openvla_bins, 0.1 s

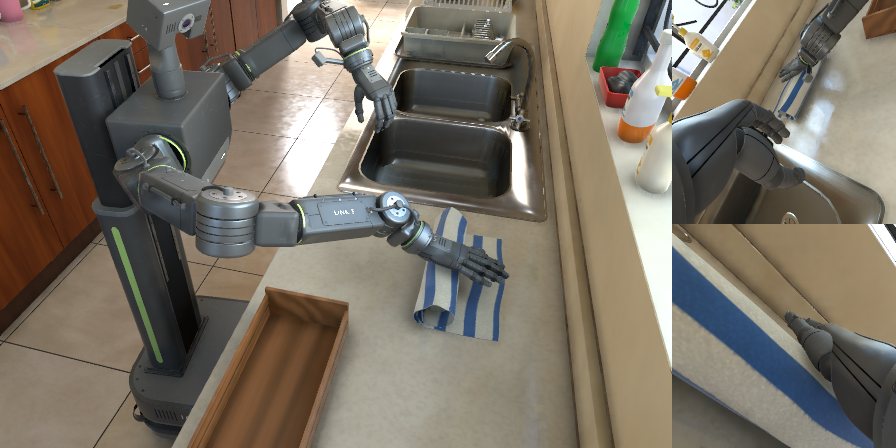R 236 107 1000, 31 80 52, 91 -8 -41, 26, tips 47 87 64, 22 121 81, 3 129 86, -15 122 82, -34 103 72. L 73 -218 1116, 0 78 63, -67 -46 58, 41, tips 12 -12 104, 17 -66 105, 4 -66 105, -10 -66 102, -23 -68 92. Base. Camera 723, 0 -78 -63

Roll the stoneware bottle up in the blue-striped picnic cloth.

131 128 127 128 128 128 81 128 128 128 128 128 128 128 128 128 128 128 128 128 128 128 128 128 128 128 128 128 128 128 128 128 128 128 128 128 128 128 128 128 128 128 128 128 128 128 128
